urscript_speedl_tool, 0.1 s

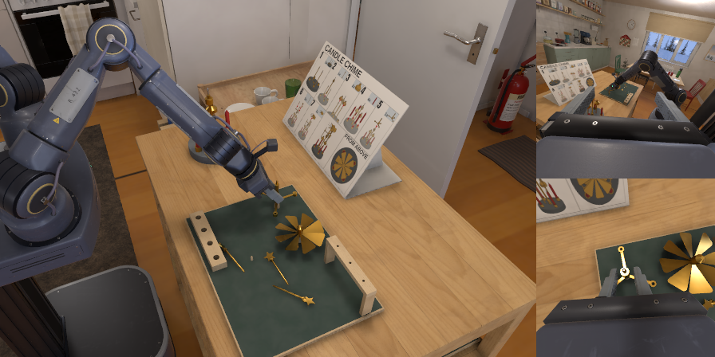R 10 766 803, 54 82 16, 29 0 -96, 29. L -519 368 1196, 71 10 -70, -69 -13 -72, 110. Base. Camera 827, -1 66 75, 100 1 0

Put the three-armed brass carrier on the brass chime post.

speedl(in_tool([0.000, 0.000, 0.000, 0.00, 0.00, 0.00]), a=5) # right
rq_move(188) # right
speedl(in_tool([0.000, 0.000, 0.000, 0.00, 0.00, 0.00]), a=5) # left
rq_move(0) # left
set_base([0.000, 0.000, 0.00])
